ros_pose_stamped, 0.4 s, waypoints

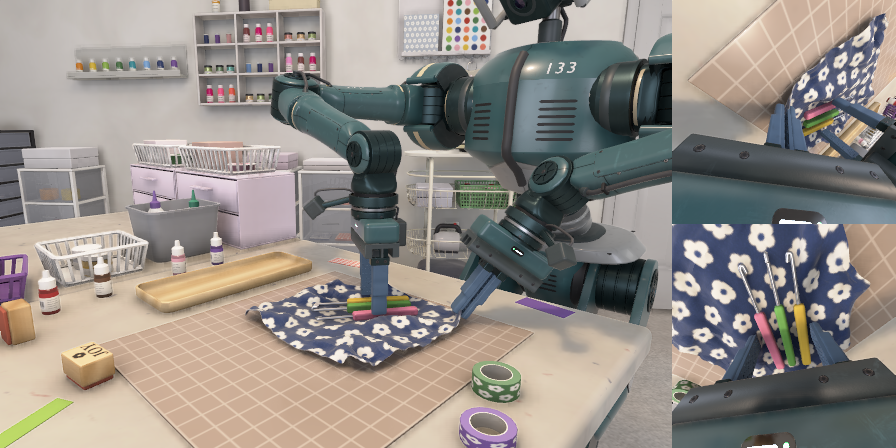R 420 -61 30, 0 0 -100, -58 -82 0, 68. L 352 48 25, 39 -41 -82, 58 -58 57, 2. Base. Camera 889 360 271, -67 -71 -21, -73 68 -1
right_pose: {position: {x: 0.4202, y: -0.0614, z: 0.0296}, orientation: {x: -0.953, y: 0.302, z: 0.002, w: 0.001}}
right_gripper: {position: 0.0678}
left_pose: {position: {x: 0.3523, y: 0.0476, z: 0.0250}, orientation: {x: 0.883, y: 0.365, z: 0.109, w: 0.275}}
left_gripper: {position: 0.0021}
base: {forward: 0.0000, left: 0.0000, turn_left: 0.000}

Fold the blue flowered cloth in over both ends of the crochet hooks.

right_pose: {position: {x: 0.4200, y: -0.0618, z: 0.0214}, orientation: {x: -0.953, y: 0.302, z: 0.002, w: 0.002}}
left_pose: {position: {x: 0.3518, y: 0.0467, z: 0.0245}, orientation: {x: 0.884, y: 0.366, z: 0.106, w: 0.272}}
left_gripper: {position: 0.0045}
base: {forward: -0.0001, left: -0.0002, turn_left: 0.000}
